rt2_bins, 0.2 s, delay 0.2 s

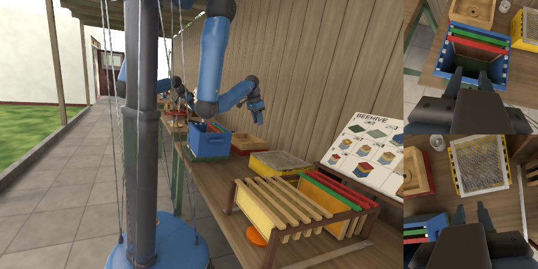R 430 -294 1023, 36 -18 -91, -49 -87 -2, 28. L 381 132 1018, 58 -29 -76, -45 -89 0, 36. Base. Camera -564 -690 1227, 75 59 -29, 64 -76 9

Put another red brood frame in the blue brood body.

0 115 84 121 128 128 83 178 125 130 127 128 128 134 158 128 128 128
